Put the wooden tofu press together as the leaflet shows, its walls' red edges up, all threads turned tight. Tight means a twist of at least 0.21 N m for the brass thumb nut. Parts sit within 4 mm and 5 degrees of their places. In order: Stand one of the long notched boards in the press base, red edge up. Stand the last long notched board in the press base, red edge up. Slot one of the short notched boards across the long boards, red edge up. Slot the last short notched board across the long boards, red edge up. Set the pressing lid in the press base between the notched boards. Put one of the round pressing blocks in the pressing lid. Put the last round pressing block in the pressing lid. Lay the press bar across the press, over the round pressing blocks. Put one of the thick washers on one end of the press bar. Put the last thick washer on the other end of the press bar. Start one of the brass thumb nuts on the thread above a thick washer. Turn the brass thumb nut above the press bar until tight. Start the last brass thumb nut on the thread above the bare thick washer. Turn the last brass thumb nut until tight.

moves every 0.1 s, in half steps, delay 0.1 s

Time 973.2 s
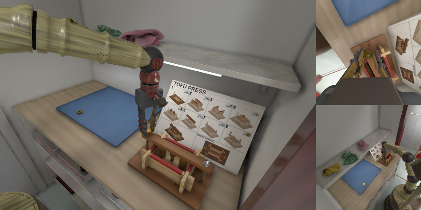C532 R497602367499600499587501550028e410511313

R498496499503620499500
R498496499503620499500
R499496497501620498500
R501496498501620498500
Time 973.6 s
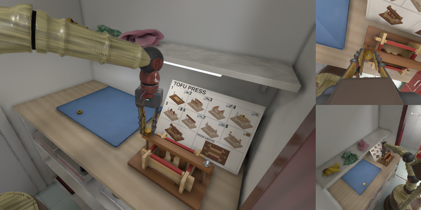C532 R497602367499600499589500455028e409511313

R498496499501620498500
R498496499501620498500
R498496499501620498500
R499496497501620498500
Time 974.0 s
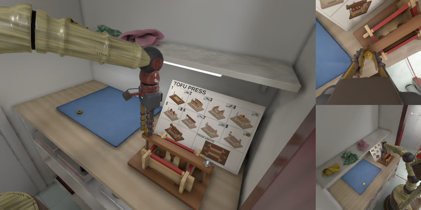C532 R497602367500600499534499406028e409511312

R499496497501618498500
R499496497501618498500
R498498499501620498500
R498498499500620500500
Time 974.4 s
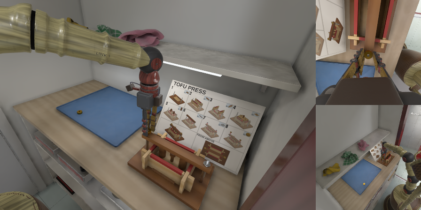C532 R497602367500600499441499419028e409511312

R498498499500620500500
R498498499501620498500
R498498499501620498500
R498498499501620498500
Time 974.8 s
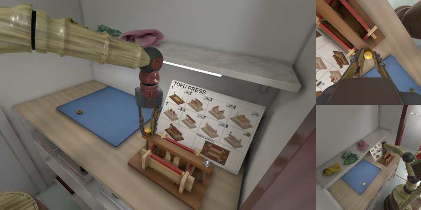C532 R496602367500600498402499483028e409511313

R498496499501620498500
R498496499501614498500
R498496499501580498500
R498496499501540498500
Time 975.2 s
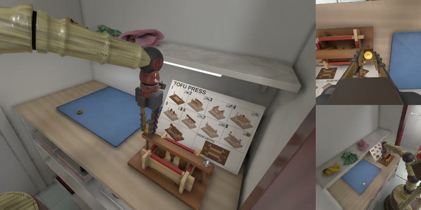C532 R496602367499600499421500561028e410511313

R499496497501514498500
hold
hold
R498496499498500499500
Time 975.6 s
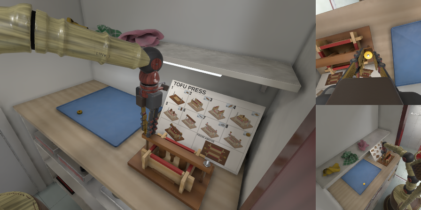C532 R496602367500600499427500569028e409511312

hold
R499496497500498500510
R499496497500496500509
R499496497500494500500
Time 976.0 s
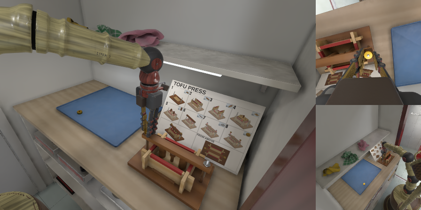C532 R496602367499600499427500568028e409511313

R499496497500494500500
R499496497500468500500
R498498499500424500500
R498498499500392500500
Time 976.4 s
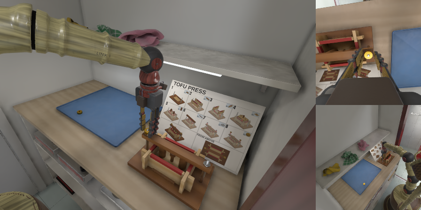C532 R496602367499600499411500546037e409511313

R499498497500380500500
R499496497500378500500
R501496498500378500500
R500496500500380500500
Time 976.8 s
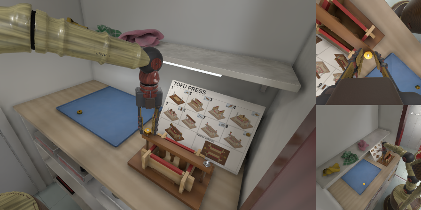C532 R496602367500600499404500471037e409511312

R500498500500380500500
R499498497499378502500
R499498497499378502500
R500496500500380500500
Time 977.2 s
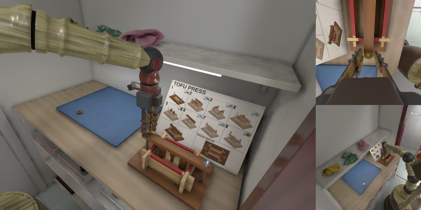C532 R497602367500600499472499404037e409511312

R498496499500380500500
R498496499500378500500
R498498499500378500500
R498498499500380500500
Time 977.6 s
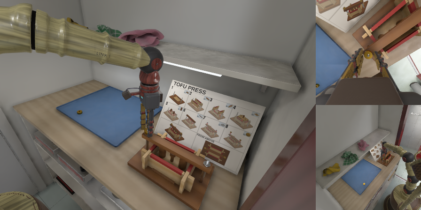C532 R497602367500600499547499412037e409511312

R498498499500380500500
R498496499500380500500
R498496499500378500500
R498496499498378499500
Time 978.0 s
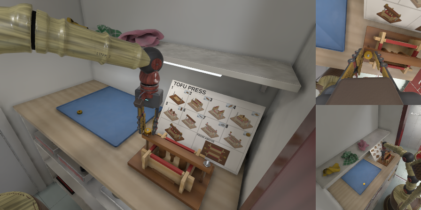C532 R497602367500600500598500480037e409511312

R498496499498380499500
R498498499500380500500
R497498497499378502500
R497498497499378502500
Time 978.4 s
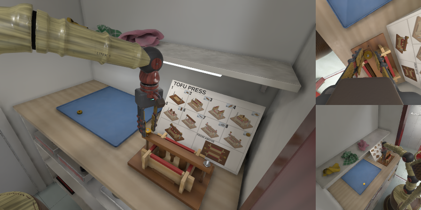C532 R497602367500600499578501563037e409511313

R498496499500380500500
R498496499500380500500
R497496497500378500500
R497496497500404500500
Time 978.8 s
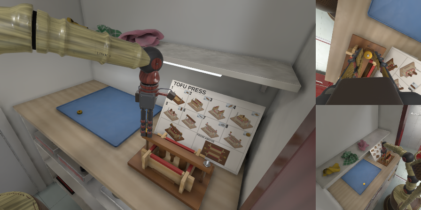C532 R496602367500600499501501600037e409511313

R499496497500452500500
hold
hold
hold
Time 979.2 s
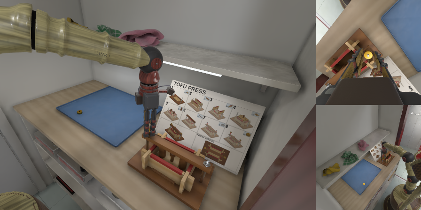C532 R496602367500600499469501595037e409511313

R498498499500504500486
R498498499500506500500
R498498499500508500500
R499496497500514500500
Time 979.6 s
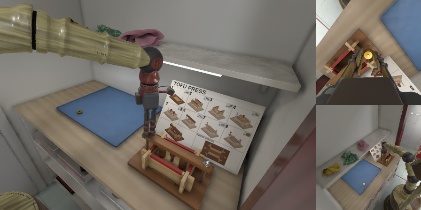C532 R496602367500600498472501596037e409511313

R499496497500552500500
R498496499501594498500
R498498499501616498500
R498498499501620498500
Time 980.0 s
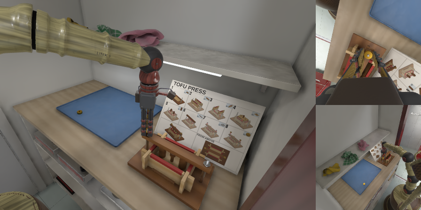C532 R496602367500600499518501598028e409511313

R500498500502620501494
R500498500502620501500
R500498500501620498500
R500498500501620498500
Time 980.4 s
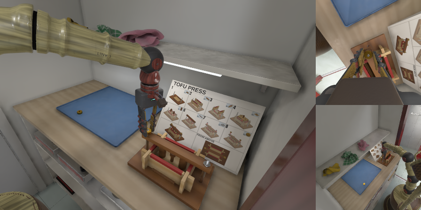C532 R497602367499600499587501549028e410511313

R500498500501620498500
R500498500501620498500
R500498500501620498500
R501498498501620496500
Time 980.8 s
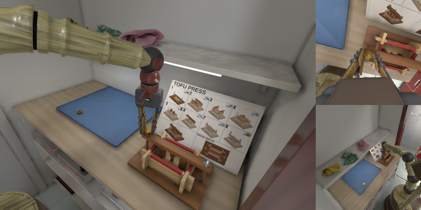C532 R497602367499600498594500465028e410511313

R501498498501618496500
R501498498501618498500
R501498498501620498500
R499498497501620498500
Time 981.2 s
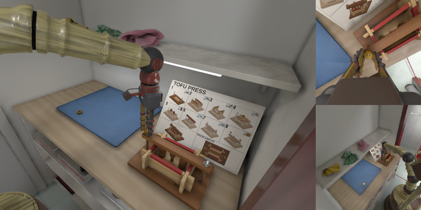C532 R497602367499600499523499403028e410511313

R499498497501620498500
R499498497501620498500
R499498497501620498500
R499498497501620498500
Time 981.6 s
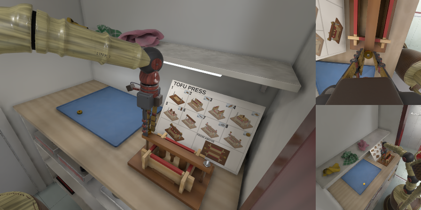C532 R497602367500600499450499414028e409511312

R499498497501620498500
R499498497501620498500
R498498499501620498500
R498498499501620498500
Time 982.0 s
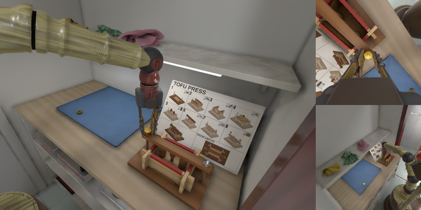C532 R496602367499600499401499483028e409511312

R498498499501620498500
R498498499501614498500
R498498499500580500500
R498498499500540500500
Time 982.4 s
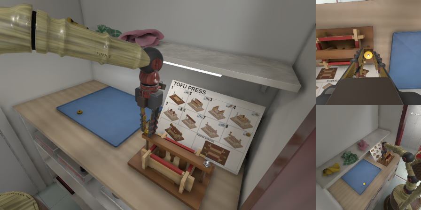C532 R496602367499600499424500565028e410511313

R498498499500514500500
hold
hold
R498498499500498500510
R498498499500494500509
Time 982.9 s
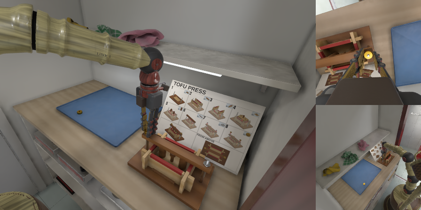C532 R496602367499600499428500569028e410511313

R498498499500492500500
R499498497500486500500
R499498497500446500500
R499496497500404500500
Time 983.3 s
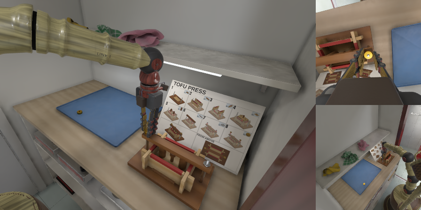C532 R496602367499600499424500565030e410511313

R499496497500384500500
R499496497500380500500
R499496497500378500500
R498496499500378500500
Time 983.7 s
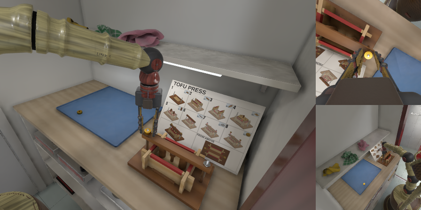C532 R496602367500600499400500493037e409511313

R500496500500380500500
R501496498500380500500
R501496498500378500500
R498498499500378500500
